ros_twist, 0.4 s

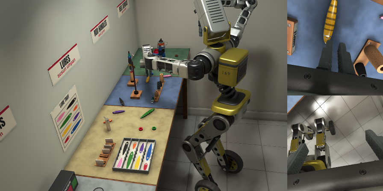R 272 -298 329, 0 0 -100, 0 -100 0, 110. L 553 18 61, 0 0 -100, -86 -51 0, 12. Base. Camera -611 1382 1033, 57 -62 -54, -78 -62 -10

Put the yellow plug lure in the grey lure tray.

right_twist: {linear: {x: 0.000, y: 0.000, z: 0.000}, angular: {x: 0.00, y: 0.00, z: 0.00}}
right_gripper: {position: 0.110}
left_twist: {linear: {x: 0.006, y: 0.015, z: 0.001}, angular: {x: 0.00, y: 0.00, z: 0.00}}
left_gripper: {position: 0.031}
cmd_vel: {linear: {x: 0.000, y: 0.000}, angular: {z: 0.000}}
